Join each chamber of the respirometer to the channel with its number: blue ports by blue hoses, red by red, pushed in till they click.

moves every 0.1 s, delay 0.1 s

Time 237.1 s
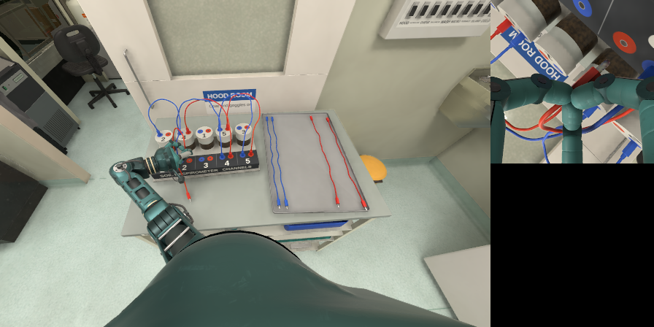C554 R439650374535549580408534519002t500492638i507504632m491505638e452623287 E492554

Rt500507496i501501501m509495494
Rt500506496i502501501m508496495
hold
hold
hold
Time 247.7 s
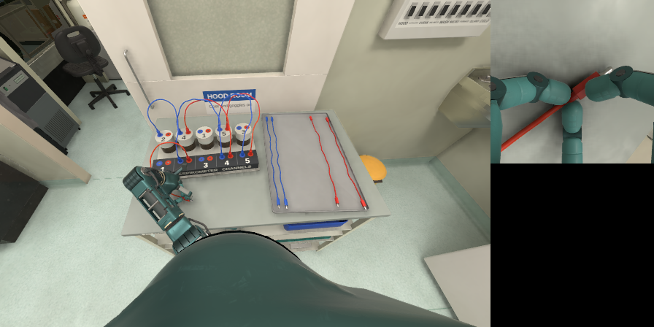C554 R437679334536593489517482403013t500490636i519511634m490506636e465637278 E492554

Rt500501498i497499500m504498498
hold
Rt500502499
hold
R501503500
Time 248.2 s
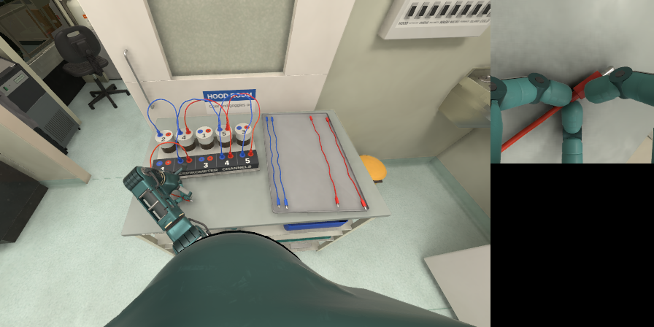C554 R436680333535593488517482403011t500490635i517510632m490506635e465637278 E492554

R501498500500500499500
R501493500
R500488500m504498498
R500483500
R500481500i499499500
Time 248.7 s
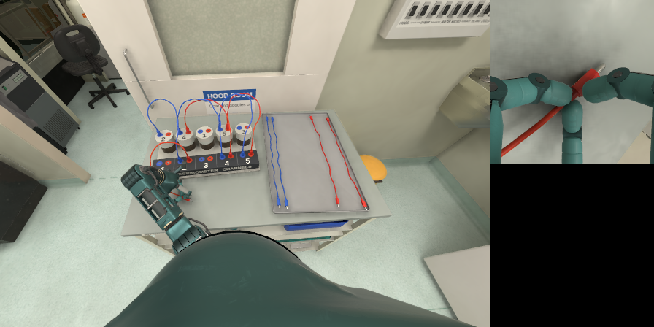C554 R437675333536593488517481403010t500490636i516509634m490506635e465636278 E492554

R500481500t500503499m504498498
R500482500
R500488500
Rt500503498i499499500m505497497
hold
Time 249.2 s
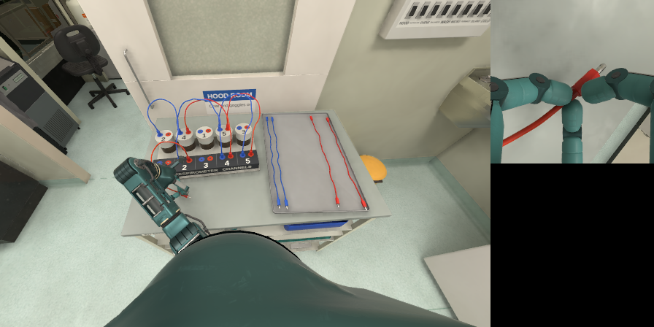C554 R437668333536593489517482403009t500491636i515509634m490506636e464635279 E492554

hold
hold
Rt500504498
R498496500501500500500
R495485500503501502500
R491471500506503504500
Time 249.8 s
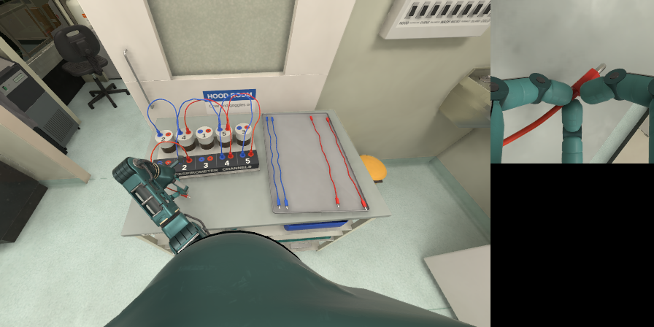C554 R436666333535593489517482403008t500491636i514508634m490506636e463635279 E492554

R488459500509505506500
R485452499511506507500
R484450499512506508500t500504497i499499500m506497496
R484450500512505508500t500505497i498499500m507496496
R485450500511505508500t500506496i497498499m508495495
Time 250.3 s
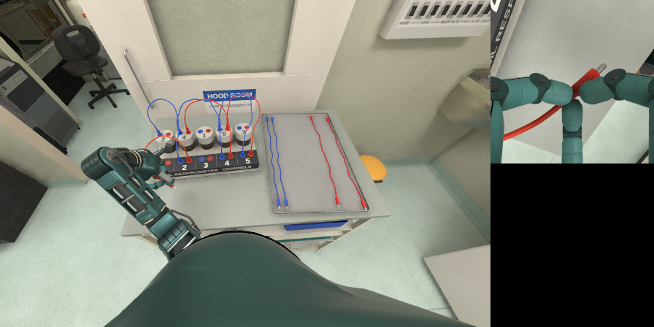C554 R429643333523597505509503400008t500491636i514508634m491505636e457631280 E492554

R485449500511506508500t500507496i496498498m509495494
R484449499511506508500t500508494i496498497m510494492
R484450500511505508500t500506496i499499500m508495495
R484451502511505509500t500505497i502501502m506496496
R482452506510506510500
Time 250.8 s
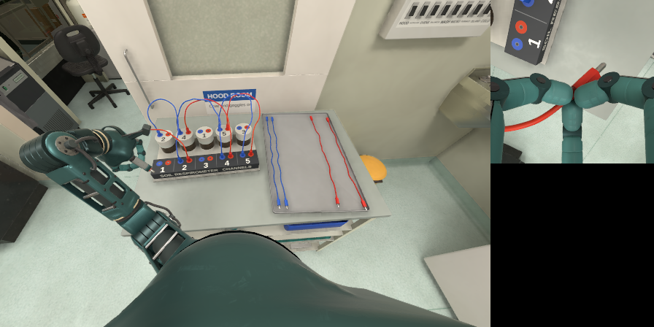C554 R419613334507596526495526404005t500491637i511506632m491505637e443618283 E492554

R480455514509507511500
R478461522509507511500
R477468531509506510500
R476475538509506510500m507496496
R477482542509505511500t500507496i499499499m508495495
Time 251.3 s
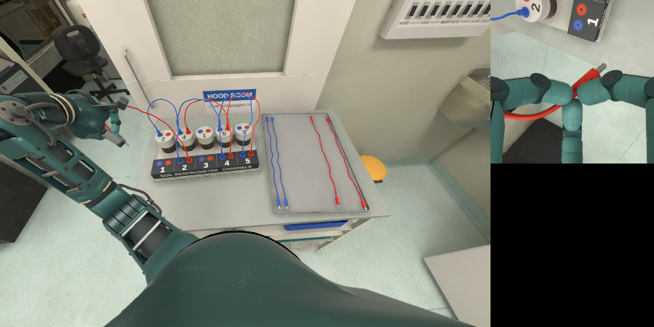C554 R408594346494591540479538410006t500491637i512507634m491505637e436606287 E492554

R480490546509505511500t500507495i498499498m509495494
R487498549509506511500t500508494i496498497m510494492
R494508550509507511500t500509493m512493491
R503517549508507511500t500510493i496498498
R510525546508506510500m513493490
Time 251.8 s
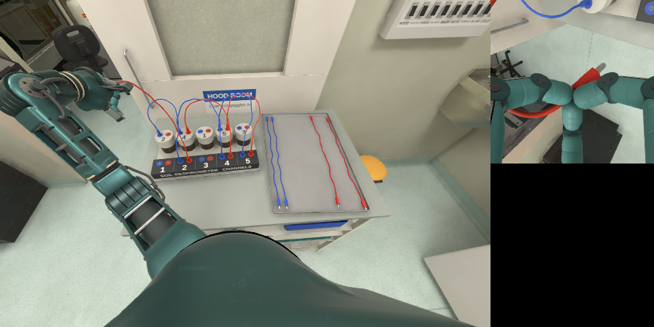C554 R401593374482581556458546421003t500491637i509505631m491505637e440600296 E492554

R514530543507506509500
R515535539507506509500t500510493
R514539535507506509500
R513543530506505509500
R511545525506505509500
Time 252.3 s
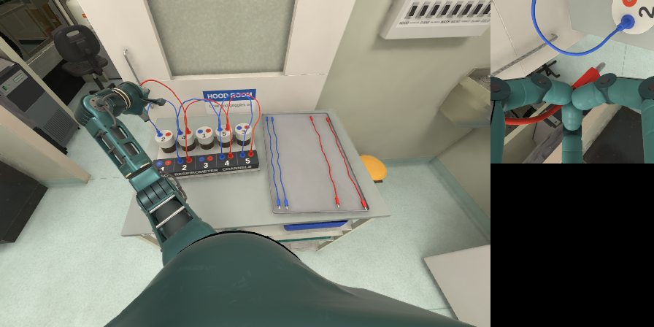C554 R407609393477571567444547431002t500491638i508505631m491505637e448608299 E492554

R509549520505504509500i499500500m512493491
R507550516505503509500i499499500
R505546512504502508500t500508495i501501501m510494493
R504538508503501507500t500506496i503502502m508496495
R503525505502501505500
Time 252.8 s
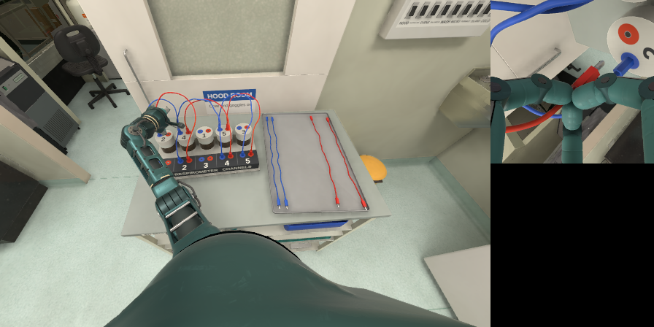C554 R411634403471561574433542439003t500492638i509505632m491505638e456617298 E492554

R502512502
hold
hold
hold
hold
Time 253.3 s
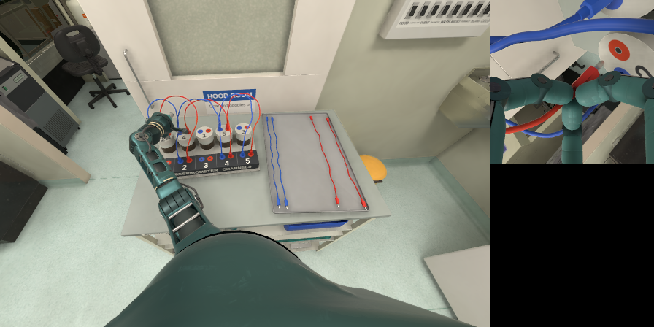C554 R411639404469559575432541440005t500491638i511506633m491505638e457618298 E492554

hold
R500499500
hold
R500499500
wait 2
R499504500499501501500
R499507500498502501500
R499509500497502501500
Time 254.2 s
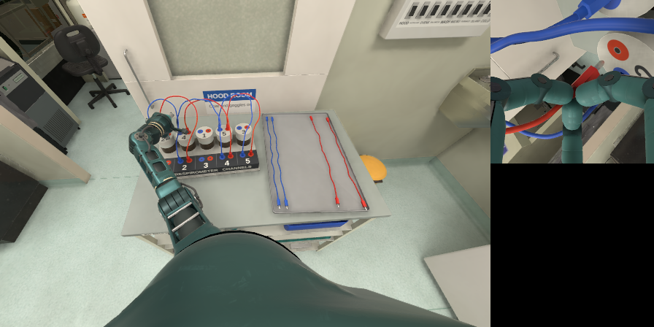C554 R411640404470559574431540440005t500491638i511506633m491505638e457618298 E492554

R499509500
R500508500498500500500
R500506500499500500500
R500504501
R500505500
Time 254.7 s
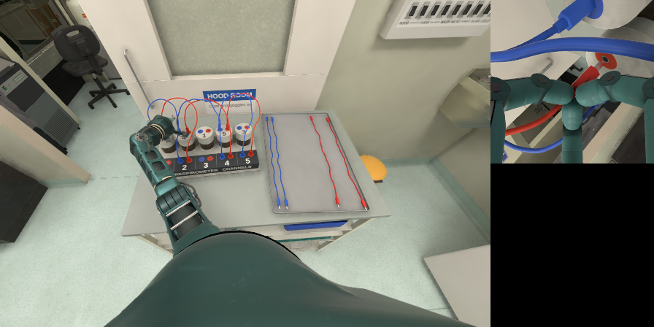C554 R411644404470561573430538440005t500491638i511506633m491505638e456616299 E492554

R500505500
R500506500
R500506500
R501508500498500499500t500507495i499499500m509495494
R501510500496500498500t500508495i498499499m510494493
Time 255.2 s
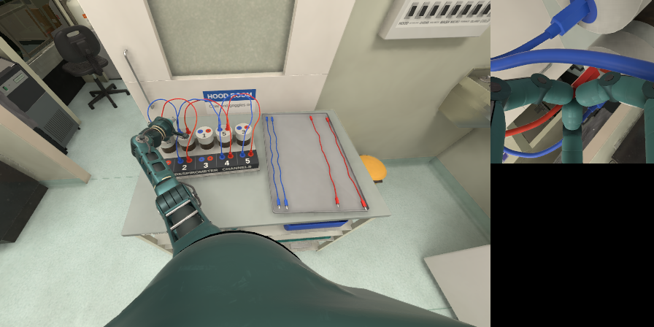C554 R411646404470561573430538440005t500491638i511506633m491505638e456616300 E492554

R501511500495500498500t500509494i497498498m511494492
R501513500494500497500t500510493i497498498m512493491
R501513501494500497500i497498498m513492490
R501515500494500497500t500511492i497498498
R502516500494501497500
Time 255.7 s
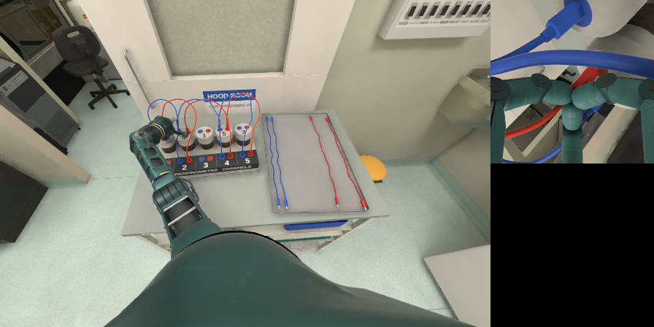C554 R410647405472567569431535437002t500492638i508505632m491505638e455612302 E492554

R502518500495501498500t500511493
R502520500496500498500
R502521499
hold
R503521498
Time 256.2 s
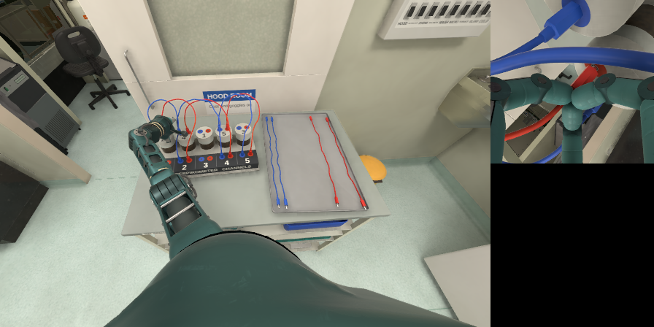C554 R410648405473569567431534436002t500492637i508504632m491505637e453609304 E492554

hold
R502517498
R502513498
R501509500
hold
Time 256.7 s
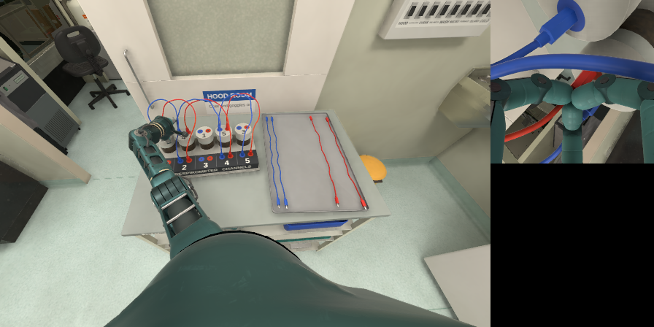C554 R411648404473570566431534436002t500492638i508504632m491505638e454611303 E492554

hold
R500504500499500500500t500510493i498499499
R500500500500500500500t500505495i501501501m508495493
R500499500501500500500t500496497i506503503m499501497
R501497499t500489498i509505504m492504498
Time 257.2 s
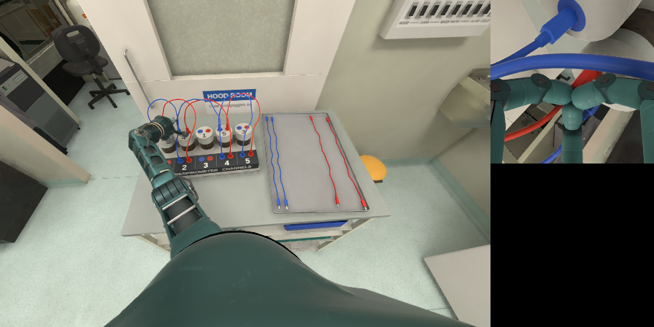C554 R411648403473570566431534436004t500491637i509505633m491505637e455612302 E492554

R503488492t500488500i509505504m491505500
R507477485t500491501m491505501
R511467478498500499500t500497501m496502501
R515461474495500498500
R518459473490500496500
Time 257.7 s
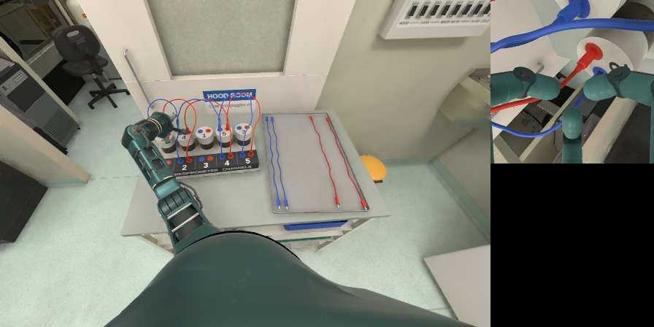C554 R415637396474571565431534436025t500479637i517510636m482510637e457618298 E492554

R521460472486500494500
R522461470485500493500
R521466466486500494500
R517477458491500497500
R513490450
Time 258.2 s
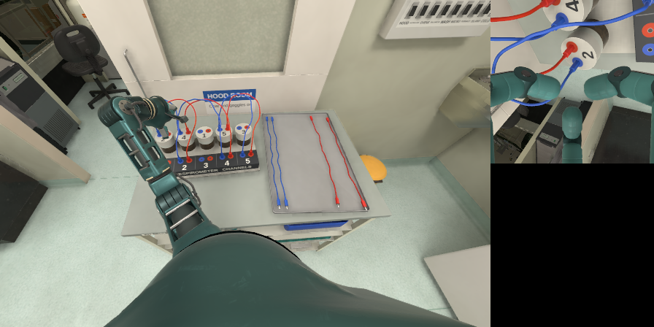C554 R426617379481586547434524429025t500479637i518510636m482510637e456615299 E492554

R513498446500500500500
R516501449501501500500
R527504460500502499500
R540507473499504497500
R550509484498505497500
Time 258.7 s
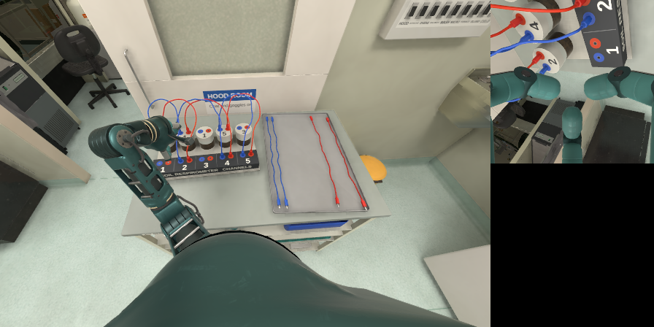C554 R436617354482586548433525430025t500479637i518510636m482510637e459627289 E492554

R553509491498505497500
R554509492498505496500
R553509491497506496500
R552509491497506496500
R552508492498505496500
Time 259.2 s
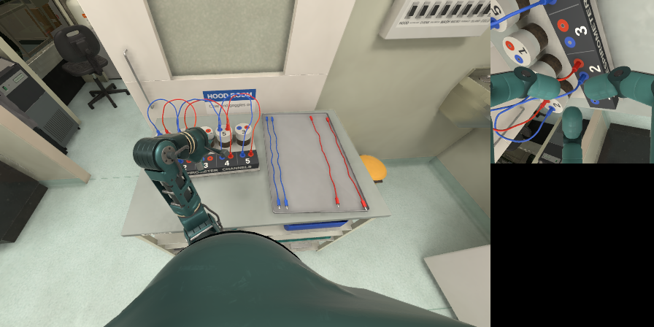C554 R468622347492589546428527436025t500479637i518510636m482510637e474636286 E492554

R553509492498505496500
R553509492498506496500
R553509492497506496500
R552510492496506497500
R551513492495506498500
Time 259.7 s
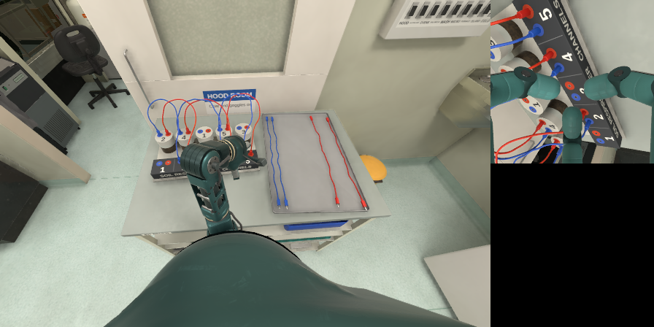C554 R494627343501591542424528442025t500479637i518510636m482510637e486640284 E492554

R550516492493507499500
R548521493492507500500
R546527493491506501500
R543531494491506502500
R540534494491506502500
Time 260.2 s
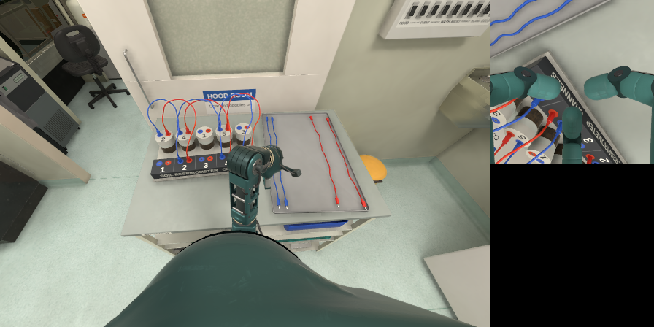C554 R520638338505596528417520447025t500479637i518510636m482510637e500643280 E492554

R539536494491506502500
R536536495492505502500
R529530496494504502500
R521522497496503501500
R512512498498502500500
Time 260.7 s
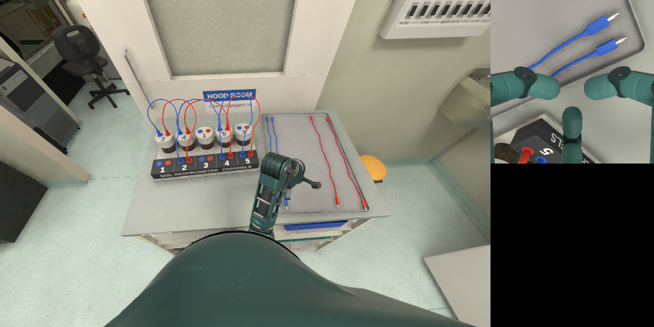C554 R538656335502599514412508453025t500479637i518510636m482510637e507645273 E492554

hold
hold
hold
R499507506504499500500
R498516512508499500500
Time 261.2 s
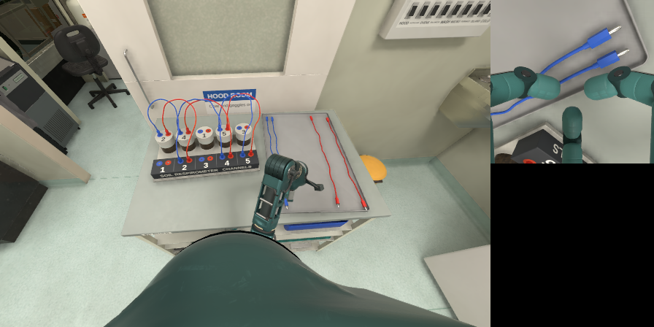C554 R541659335502599513412508454025t500479637i518510636m482510637e508646272 E492554

R497523516511499500500
R496526518513499500500
R497525514511499501500
R498522508506500500500
R500519503503500500500
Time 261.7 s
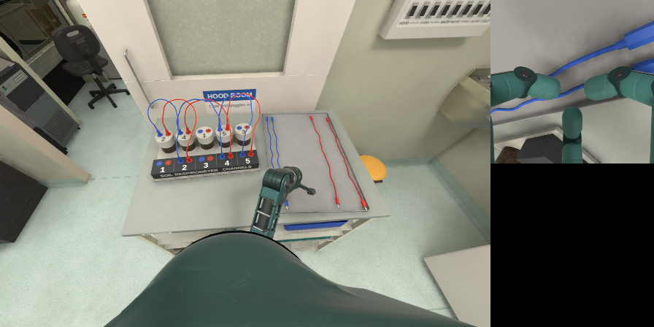C554 R539672344501595531412516454025t500479637i518510636m482510637e504649261 E492554

R501516501
R506509501
R511503503
R514500504
R514498503
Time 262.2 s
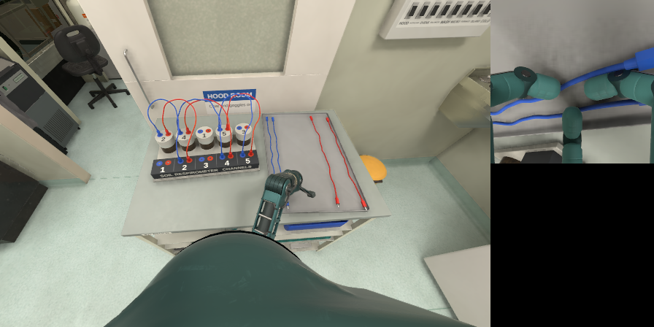C554 R542677345501595533413516454025t500479637i518510636m482510637e504649260 E492554

R507490501499500500500
R501483499497500500500
R499485497491500499500
R501493494486499499500
R502497493484499500500
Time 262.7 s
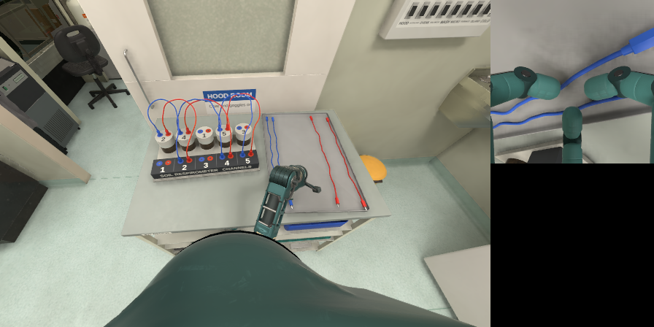C554 R545671344501597524413513453025t500479637i518510636m482510637e507647266 E492554

R503498493483499500500
R503497493482499500500
R502497492482499500500
R502497492483499500500
R502498493483499500500
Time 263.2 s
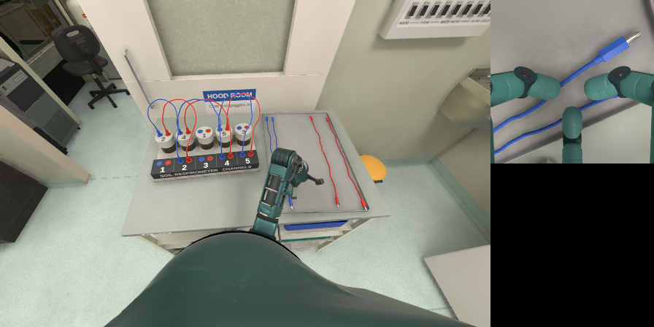C554 R546670339501600492414497450025t500479637i518510636m482510637e510643278 E492554

R503498493483499500500
R503498493484499500500
R502498494487499500500
R501499496491499500500
hold
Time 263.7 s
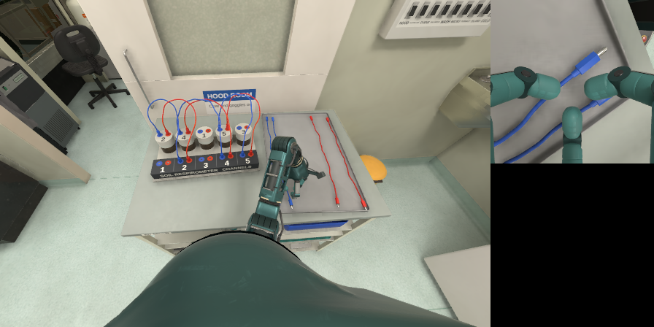C554 R547669334501594465415483451025t500479637i518510636m482510637e513638288 E492554

R500500499499500500500
hold
R500500500
R500501500
R500506496500497500500
R499512492500495500500
R499515491500496500500
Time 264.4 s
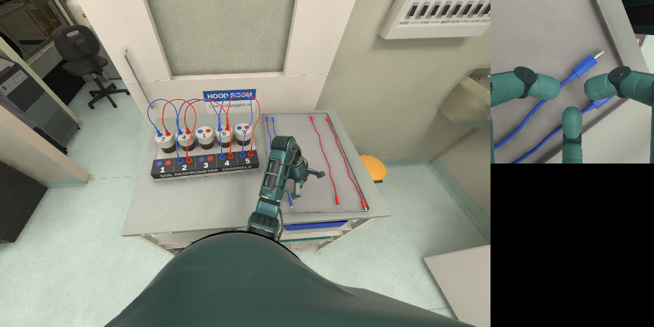C554 R548670333502593463416481450025t500479637i518510636m482510637e513638288 E492554

R500515493500497500500
R500514496500498500500
R500513498
R500508500
hold
